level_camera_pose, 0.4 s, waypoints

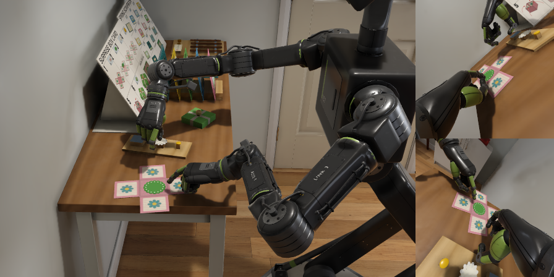R -141 765 1213, -1 100 -3, -20 -3 -98, 25, tips 16 19 109, 16 75 111, 6 43 73, -10 40 64, -21 39 58. L -38 815 1044, -34 94 8, 92 35 -20, 0, tips 33 -78 95, 29 -109 122, 5 -40 64, -10 -38 58, -22 -37 55. Base. Camera 1626, 1 52 85, 100 -2 0
R465691553499600497480497402025t500500500i500500500m500500500r500500500l500500500 L490704511466594508592535480000t500500500i500500500m500500500r500500500l500500500 B500500500

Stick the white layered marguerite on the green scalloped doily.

R465693569499600497479497402032t500496499i500504499m500501501r500500502l500500502 Ll501500500
